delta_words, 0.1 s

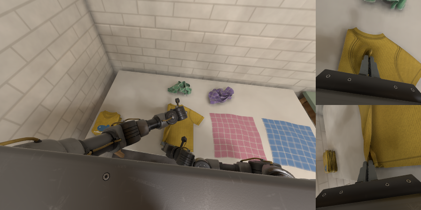R 38 767 197, -45 72 53, 79 60 -13, 3. L 144 771 422, 9 87 49, 98 -1 -17, 4. Base. Head 6 57. Camera 1598, 0 84 54, 100 0 0

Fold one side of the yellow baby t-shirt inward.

R left 1 up 10 tipright 1 close 3 L right 0 open 2 B500500500 E500500
